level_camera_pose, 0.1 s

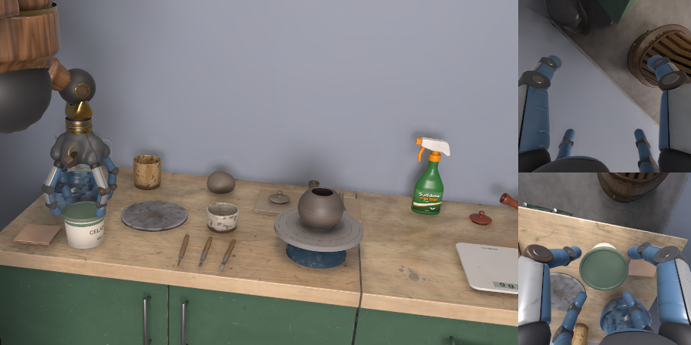R -390 643 1342, 0 100 0, -74 0 67, 118, tips 0 -69 179, 68 0 179, 0 68 179, -68 0 179. L -938 601 1211, 0 100 0, 99 0 -12, 195, tips 0 110 179, 110 0 179, 0 -110 179, -110 0 179. Camera 753, 2 38 93, 100 -6 0
R403661585500600500426500567118t500500500i500500500m500500500r500500500 L265650553500600500599500488195t500500500i500500500m500500500r500500500

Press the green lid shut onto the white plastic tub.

R403654585500600500426500567136t500491500i510500500m500510500r490500500
